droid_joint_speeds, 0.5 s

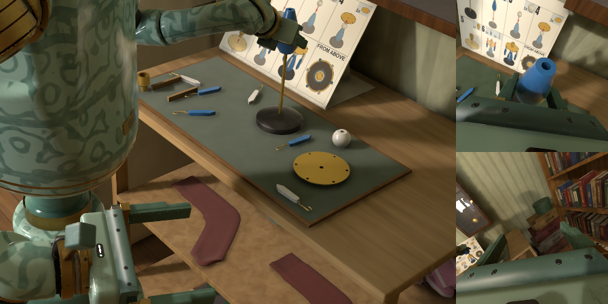R joints -52 46 41 125 -40 32 -86, 359 -391 1085, 87 49 -7, 46 -85 -25, 110. L joints -9 24 7 126 12 -111 -79, 359 496 950, 34 74 -58, 91 -41 2, 52. Torso joints 389. Base. Camera 513 -1008 1656, -15 81 -56, 98 21 4

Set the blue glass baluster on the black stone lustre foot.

[0.00, 0.00, 0.00, 0.00, 0.00, 0.00, 0.00, 0.00, -0.02, 0.01, -0.04, -0.07, -0.06, 0.08, 0.04, 0.61, 0.000, 0.000, 0.000, 0.000]
